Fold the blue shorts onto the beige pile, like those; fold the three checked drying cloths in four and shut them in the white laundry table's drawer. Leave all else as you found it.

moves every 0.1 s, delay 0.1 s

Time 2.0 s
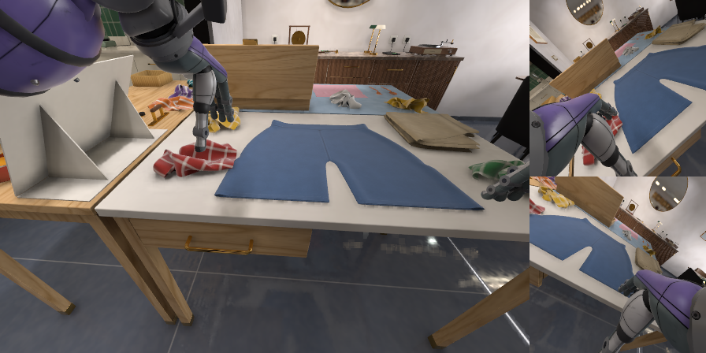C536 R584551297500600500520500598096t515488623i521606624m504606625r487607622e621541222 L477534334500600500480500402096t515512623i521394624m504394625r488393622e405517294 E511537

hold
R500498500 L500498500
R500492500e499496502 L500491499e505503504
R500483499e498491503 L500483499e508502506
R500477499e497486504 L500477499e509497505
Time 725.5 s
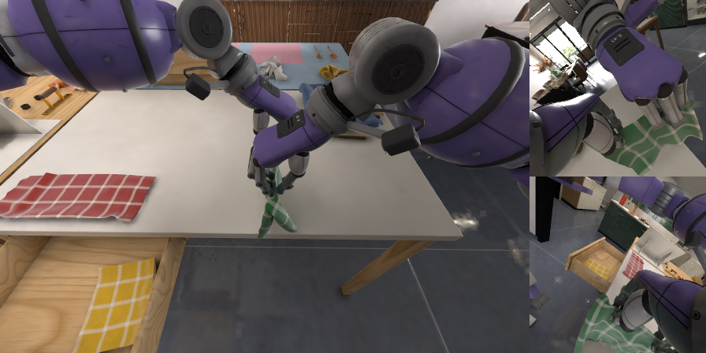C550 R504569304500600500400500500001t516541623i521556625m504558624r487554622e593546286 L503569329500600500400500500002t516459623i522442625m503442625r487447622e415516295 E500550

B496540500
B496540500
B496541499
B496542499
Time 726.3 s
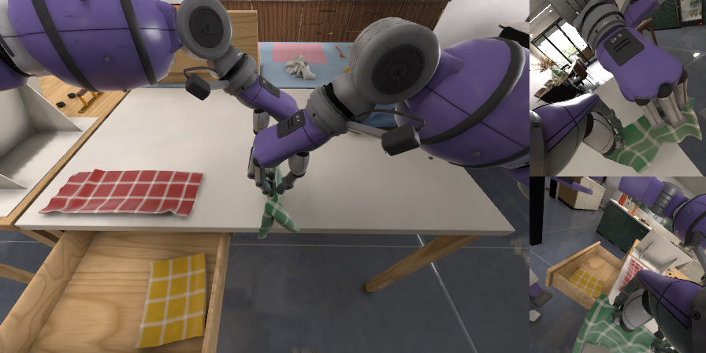C550 R504569304500600500400500500001t516541623i521556625m504558624r487554622e591546286 L503569329500600500400500500002t516459623i522442625m503442625r487447622e414516295 E500550

B497537500
B497535500
B497534500
B497532500
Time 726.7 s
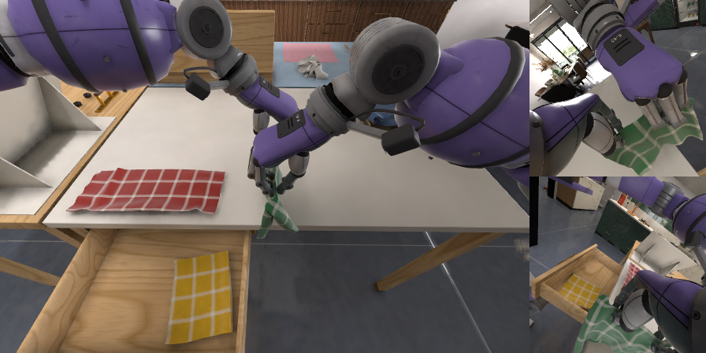C549 R504569304500600500400500500001t516541623i521556625m504558624r487554622e593546286 L503569329500600500400500500002t516459623i522442625m503442625r487447622e416516295 E500550

B497530500
B497527500
B497524499
B498521500
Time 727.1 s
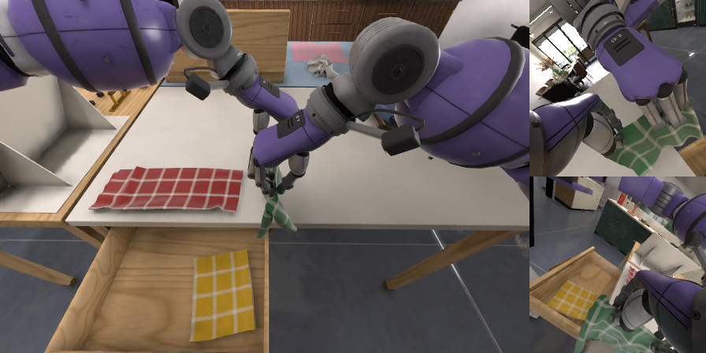C550 R504569304500600500400500500001t516541623i521556625m504558624r487554622e594546286 L504569329500600500400500500002t516459623i522442625m503442625r487447622e416516295 E500550

B499518500
B499514500
B499510500
B499507500
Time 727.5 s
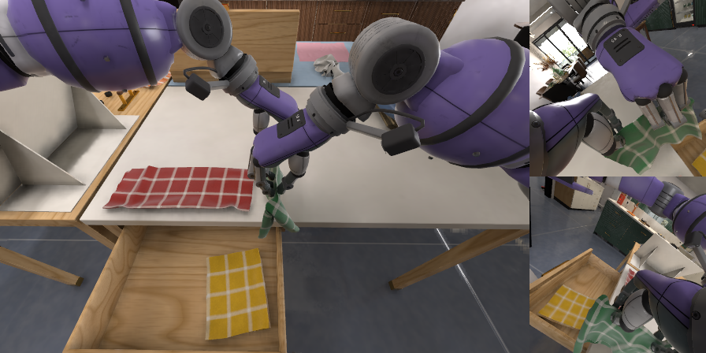C550 R504569304500600500400500500001t516541623i521556625m504558624r487554622e594546286 L504569329500600500400500500002t516459623i522442625m503442625r487447622e416516295 E500550

B499504500
hold
hold
hold
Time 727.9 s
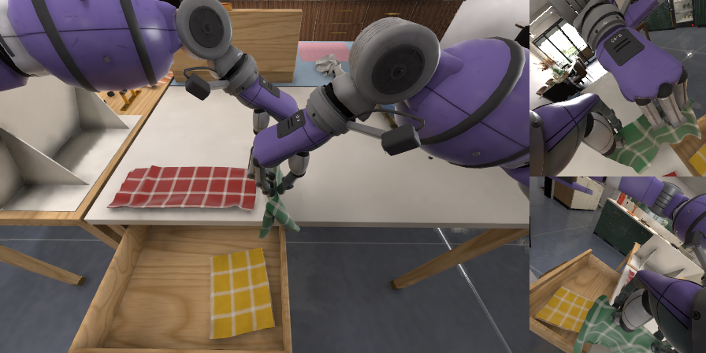C550 R504569304500600500400500500001t516541623i521556625m504558624r487554622e594546286 L504569329500600500400500500002t516459623i522442625m503442625r487447622e416516295 E500550

hold
hold
hold
hold
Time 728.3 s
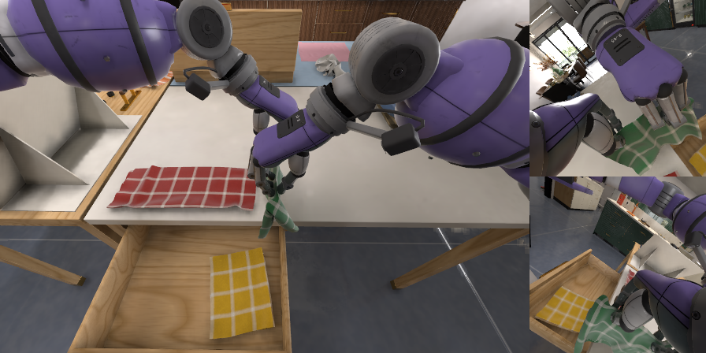C550 R504569304500600500400500500001t516541623i521556625m504558624r487554622e594546286 L504569329500600500400500500002t516459623i522442625m503442625r487447622e416516295 E500550

hold
hold
hold
hold
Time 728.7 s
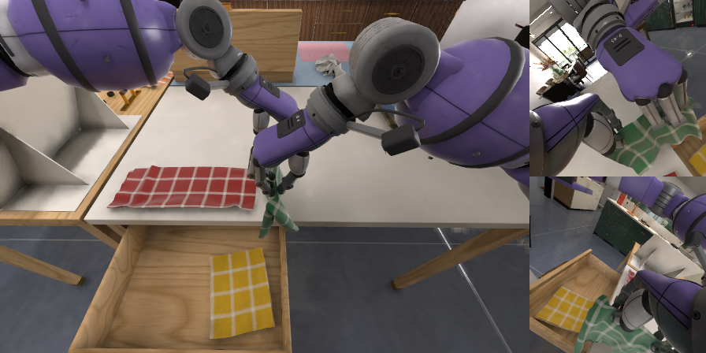C550 R504569304500600500400500500001t516541623i521556625m504558624r487554622e594546286 L504569329500600500400500500002t516459623i522442625m503442625r487447622e416516295 E500550

R497500497 L497500497
R494500494 L494500494
R491500491 L491500491
R488500488 L488500488
R485501485 L485501484
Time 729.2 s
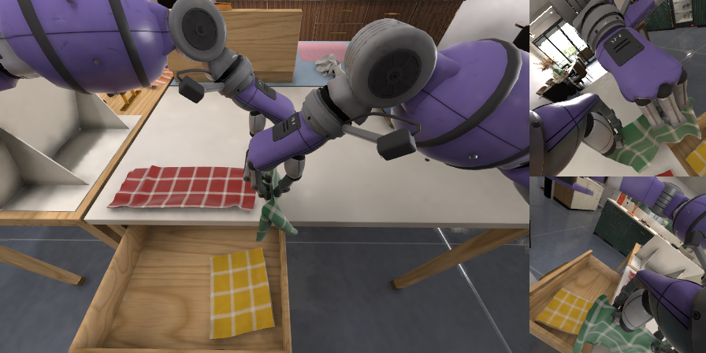C550 R502569302500600500400500500001t516541623i521556625m504558624r487554622e592546287 L501569327500600500400500500002t516459623i522442625m503442625r487447622e413516294 E500550

R483501482 L483501482
R482502481500499500500 L482502481
R483502481 L483502481
R483503480 L483503480e481499485
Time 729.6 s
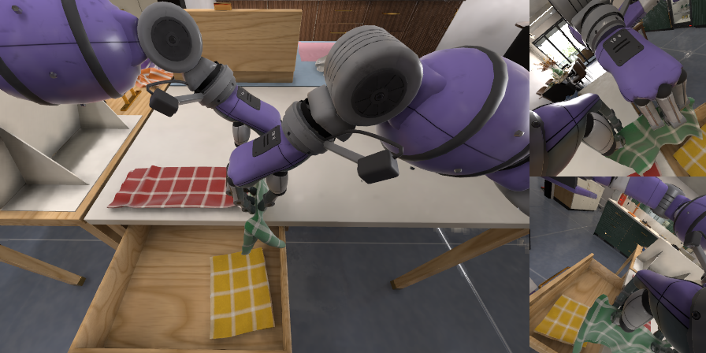C549 R495569295500600500400500499001t516541623i521556625m504558624r487554622e588547290 L495569320500600501400500500002t516459623i522442625m503442625r487447622e405516289 E500550

R483503480 L483503480e481498484
R483504480501500501500 L483505480e482500484
R484507480 L484507480
R485509480 L485509480
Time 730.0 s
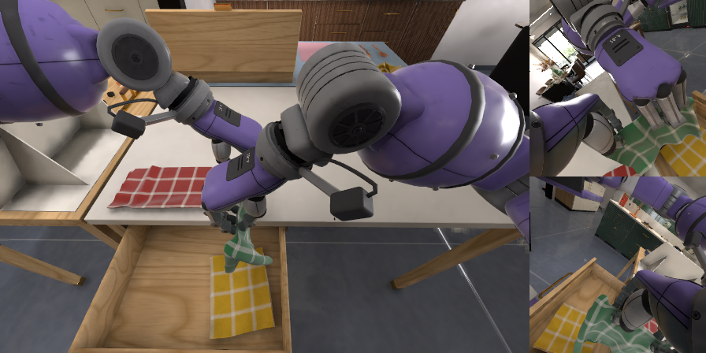C549 R488571287500600500400500499001t516541623i521556625m504558624r487554622e581548293 L488571312500600501400500500002t516459623i522442625m503442625r487447622e397516282 E500550

R486510481 L486510481
R487512481 L487512482500500500500
R487515483501500500500 L488514483
R488517484 L488517484501500500500
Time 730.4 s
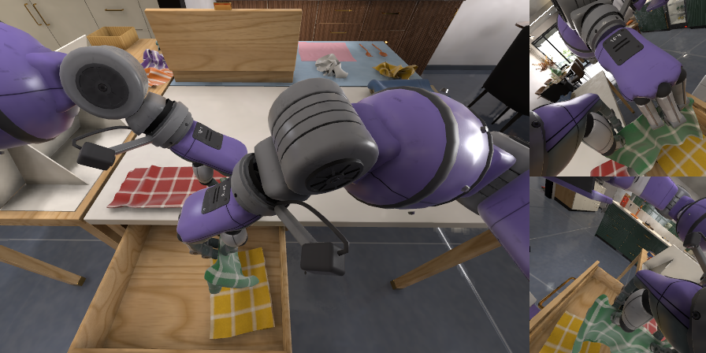C550 R482575279500600501400500499001t516541623i521556625m504558624r487554622e575551295 L482575304500600501400500500002t516459623i522442625m503442625r487447622e391518276 E500550

R489519486501500500500 L489520486
R491521489 L491521489501500500500
R493524490502500500500 L493524491501500500500e495508493
R495524493 L494524493502500500500e497505495
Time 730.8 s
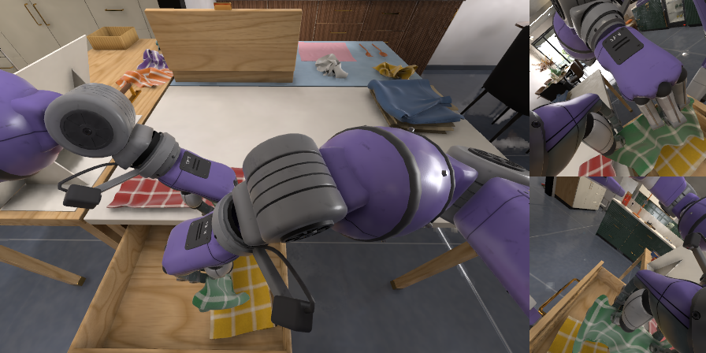C549 R477583273500600502400500499001t516541623i521556625m504558624r487554622e569557295 L477583298500600502400500499002t516459623i522442625m503442625r487447622e386523271 E500550

R495525494502500501500 L495525494e497507496
R495525496 L495525496502500500500
R495525497502500500500 L495525497
R496526499 L495526498
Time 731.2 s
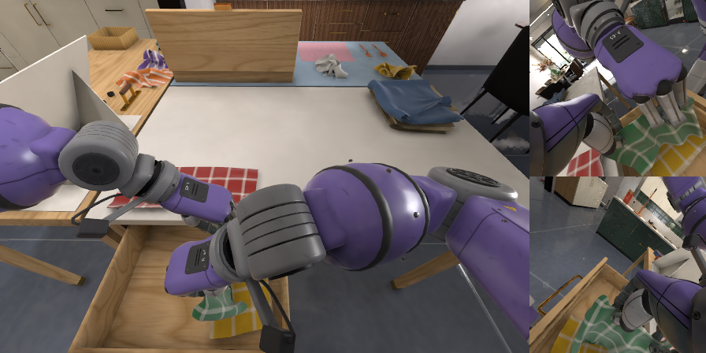C549 R475593271499600504400499499001t516541623i521556625m504558624r487554622e568564292 L475593296500600504400500499002t516459623i522442625m503442625r487447622e385526269 E500550

R495526500 L495526499501500500500
R495526500501500500500 L495526500502500501500
R494525500e498511494 L494525500
R491523499e495510495 L490523500
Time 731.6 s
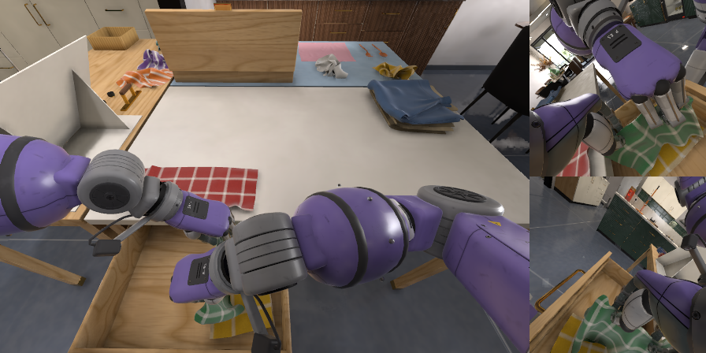C550 R473604271500600506400500499001t516541623i521556625m504558624r487554622e568570288 L473604295500600506400500500002t516459623i522442625m503442625r487447622e385531268 E500550

R487521499501500501500e491510496 L487521500
R483519500e487511496 L483519500500500502500
R480517500500500501500 L481517500500500503500
R479514500500500502500 L479514500500500503500
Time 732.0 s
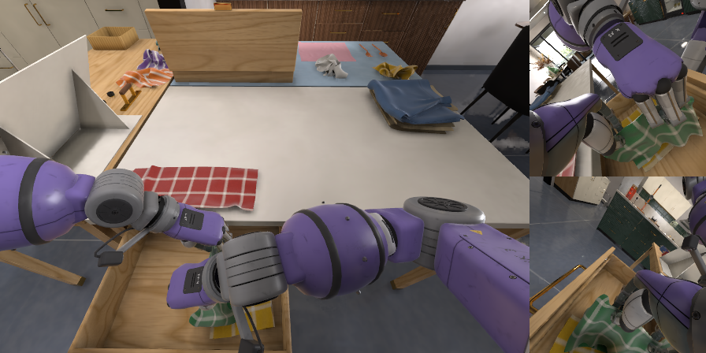C550 R468613270499600507400499499001t516541623i521556625m504558624r487554622e564574287 L468613295499600507400499499002t516459623i522442625m503442625r487447622e384534266 E500550

R478513500 L478514500500499503500
R478514500500500502500 L478514500501500503500e495499491
R479515500 L479515500501500503500
R480515500501500502500 L479515500501500504500
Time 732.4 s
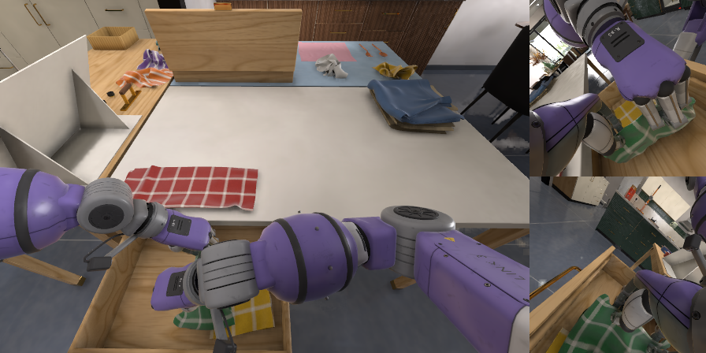C549 R459619270497600507400497499001t516541623i521556625m504558624r487554622e557578285 L459619295494600507400494499002t516459623i522442625m503442625r487447622e381535262 E500550

R479515499501500502500 L480515499500500504500
R479515499501500502500 L480515499500500504500
R479516499501500502500 L480516500501500504500
R480515500501500502500 L479516500501500505500
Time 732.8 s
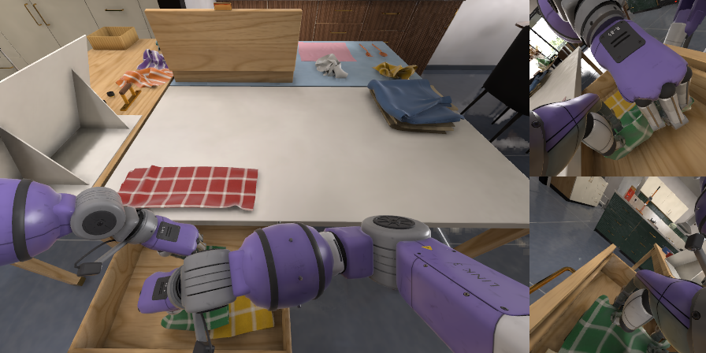C549 R450625270495600508400495499001t516541623i521556625m504558624r487554622e550582282 L450625295489599507401489499002t516459623i522442625m503442625r487447622e380535259 E500550

R479516500501500503500 L479516500501500505500
R480515500501500503500 L480515500501500505500
R480515500502500503500 L480515500501500505500
R479514499501500503500 L479514500501500506500
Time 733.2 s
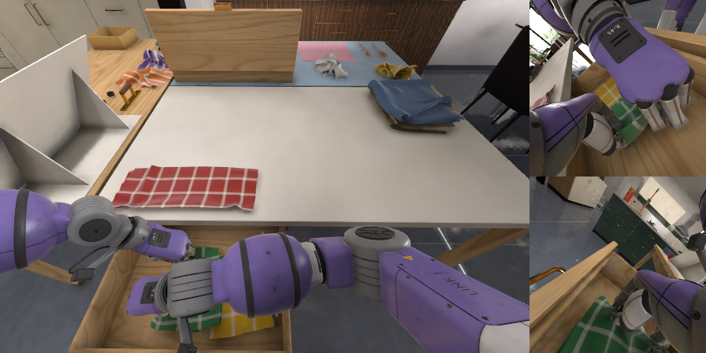C550 R441632270492599509400492499001t516541623i521556625m504558624r487554622e543585279 L441632295483598509402483499002t516459623i522442625m503442625r487447622e379537257 E500550

R478513499501500503500 L479513499501501506500
R480511499e484510484 L480511500501500506500
R483508500500500502500e487512481 L483509500500500505500
R487506500500500502500e491511483 L487506500500500504500
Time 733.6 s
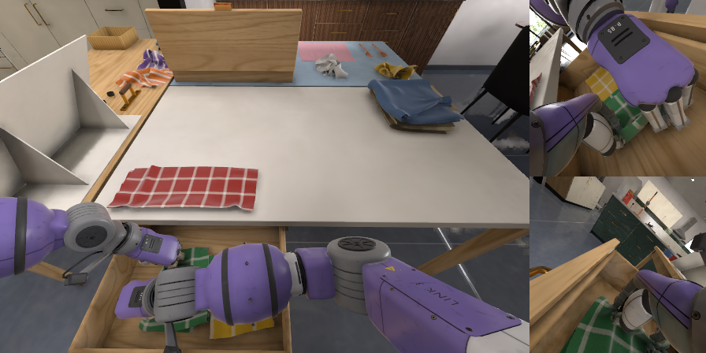C550 R433637270489599510401489499001t516541623i521556625m504558624r487554622e536588275 L433637295475596510403475499002t516459623i522442625m503442625r487447622e379538255 E500550

R490504500e493507488 L490504500500500503500
hold
R498500500500501501500
hold
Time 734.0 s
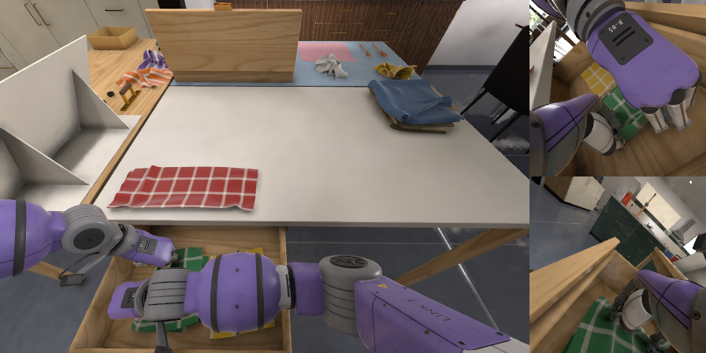C549 R428639270487599510401487499001t516541623i521556625m504558624r487554622e533591270 L428639295471595510404471499002t516459623i522443625m503442625r487447622e378538255 E500550

L500500500
hold
R501497500 L501497500500500499500
R502494500500500499500 L502493500499500498500
R503489501 L503488500499500497500
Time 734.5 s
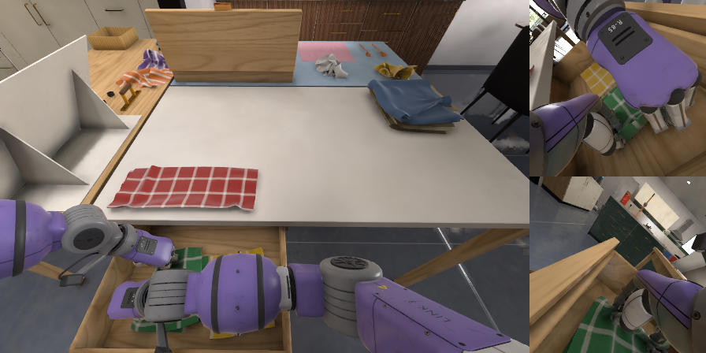C550 R428639270486599510401486499001t516541623i521556625m504558624r487554622e533591269 L428639295471595510404471499002t516459623i522443625m503442625r487447622e378538255 E500550

R504485500499500498500 L503485501499500496500
R505481500499499497500 L504482501499500495500
R504479500499499497500 L504480500499500495500
R504478500499500498500 L504478500499500495500
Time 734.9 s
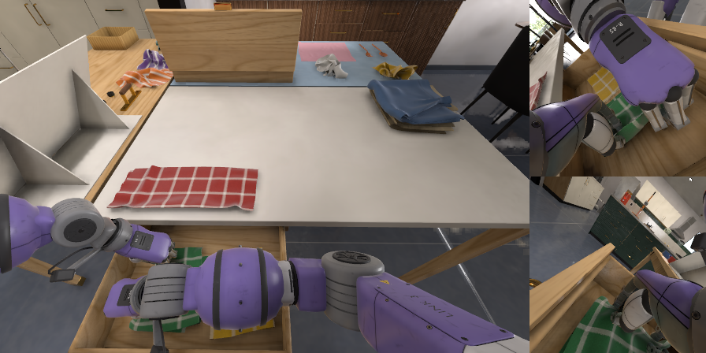C550 R430633270489599509401489499001t516541623i521556625m504558624r487554622e533590272 L430633295476597509403476499002t516459623i522443625m503442625r487447622e377536252 E500550

R504478500499500498500 L503477500499499494500
R504477501499500497500 L503477501499499494500
R502477500499500497500 L502478500499500495500
R501477500499500497500e494489511 L501477501499500495500
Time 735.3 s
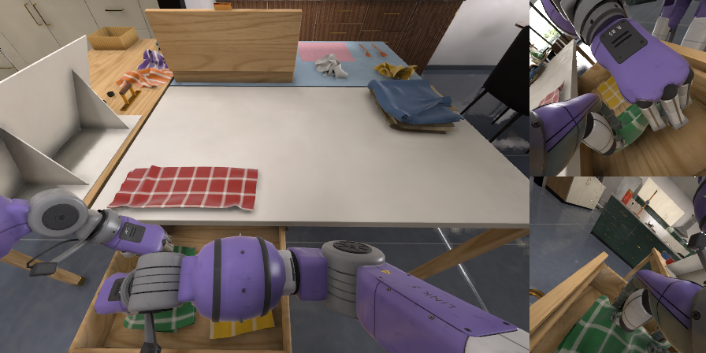C549 R432624270492599508400492499001t516541623i521556625m504558624r487554622e533587275 L432624295484598507401484499002t516459623i522442625m503442625r487447622e375534247 E500550

R500478500e493484516 L500478500500500495500
R499477500500500498500e493480519 L499478500500500495500
R500478500500500498500e493483515 L499478500500500496500
R500479500500500498500e493486510 L500479500500500496500
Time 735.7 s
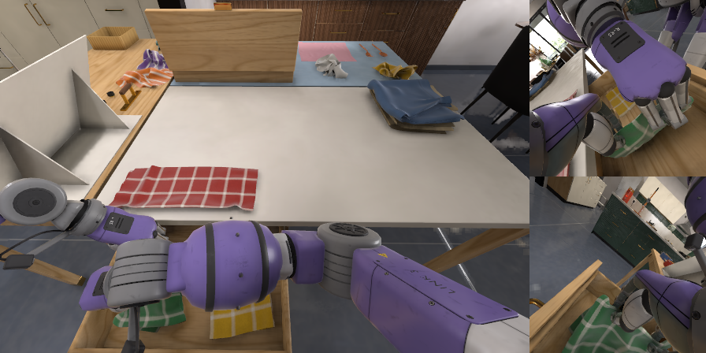C550 R432614270495600507400496499001t516541623i521556625m504558624r487554622e530581281 L432614295491599507400491499002t516459623i522442625m503442625r487447622e374532241 E500550

R500482500500500498500e494485510 L500482500500500497500
R499487500e495485511 L500488500499500498500
R500491500e497487510 L499492500499500498500
L499495500
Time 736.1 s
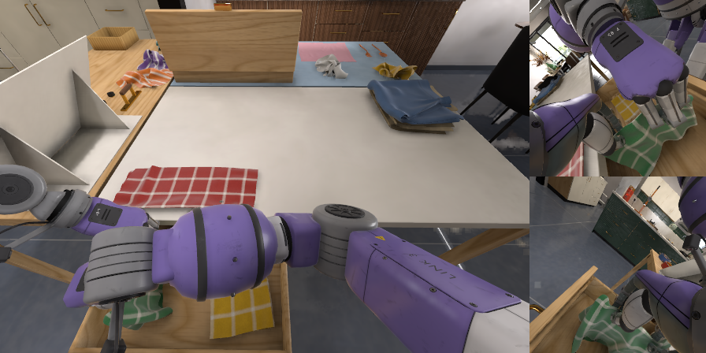C549 R432607270498600508400498499001t516541623i521556625m504558624r487554622e528575285 L432607295495600507400496499002t516459623i522442625m503442625r487447622e373531238 E500550

R500498500 L500498500
hold
hold
hold
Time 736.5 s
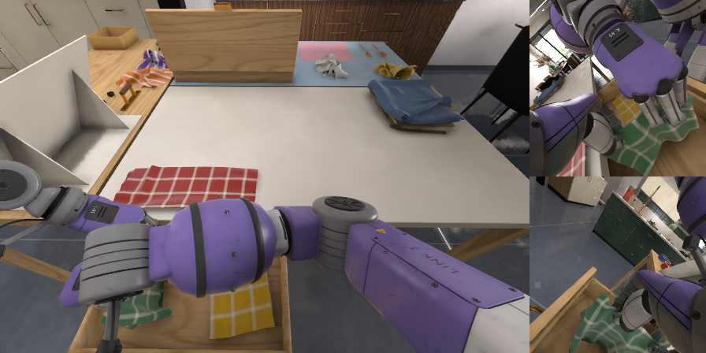C549 R432606270498600507400498499001t516541623i521556625m504558624r487554622e528573287 L432606295497600507400497499002t516459623i522442625m503442625r487447622e373530237 E500550

hold
hold
hold
hold
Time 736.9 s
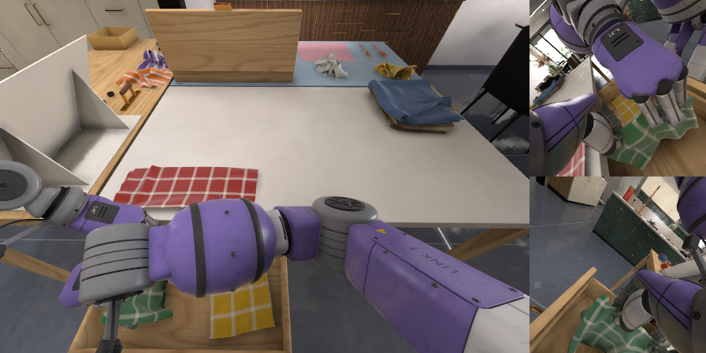C550 R432606270498600507400498499001t516541623i521556625m504558624r487554622e528573287 L432606295497600507400497499002t516459623i522442625m503442625r487447622e373530237 E500550

hold
hold
hold
hold
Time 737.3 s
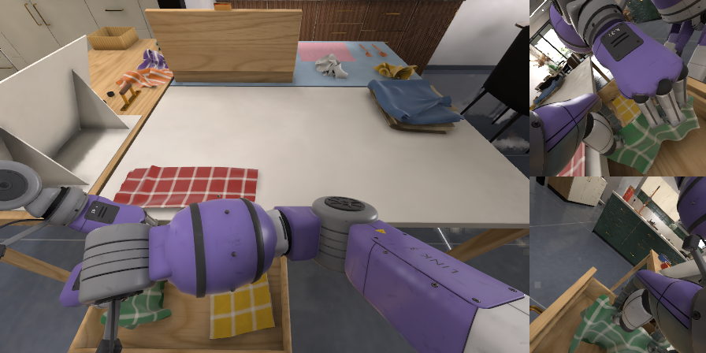C550 R432606270498600507400498499001t516541623i521556625m504558624r487554622e528573287 L432606295497600507400497499002t516459623i522442625m503442625r487447622e373530237 E500550

hold
hold
hold
hold
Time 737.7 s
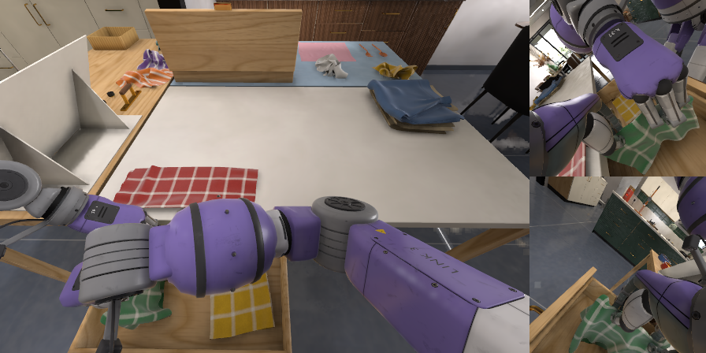C550 R432606270498600507400498499001t516541623i521556625m504558624r487554622e528573287 L432606295497600507400497499002t516459623i522442625m503442625r487447622e373530237 E500550

R501502500 L501502500
R502505500 L502505500500500499500
R504509500 L504509500500500498500
R507511500 L506511500
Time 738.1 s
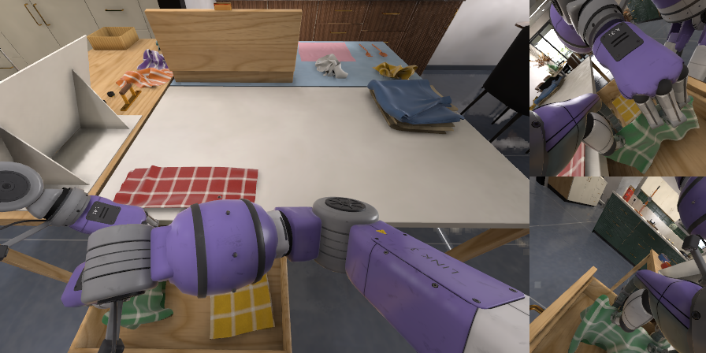C550 R433607270498600507400498499001t516541623i521556625m504558624r487554622e529574286 L433607295497600507400498499002t516459623i522442625m503442625r487447622e373531238 E500550

R511512500 L510511500500500498500
R515510500 L514510501
R517509500500500499500 L517508500
R518507500 L518507500
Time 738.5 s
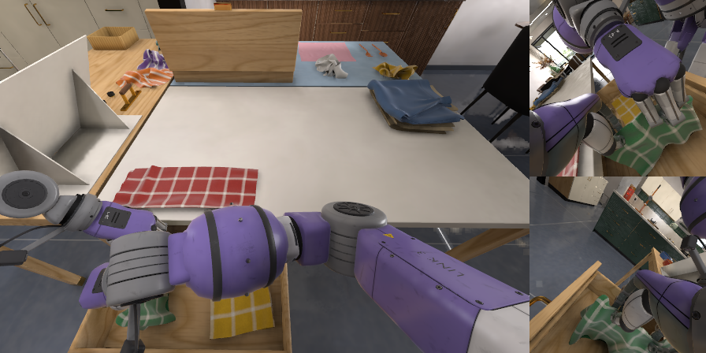C549 R437611270498600508400498499001t516541623i521556625m504558624r487554622e533576286 L436611295500600507400500499002t516459623i522442625m503442625r487447622e374532241 E500550

R518505500499500498500 L518506500
R518505500 L519505500501500499500
R518504500500500498500 L519504500
R518504500500500497500 L518503500500500499500
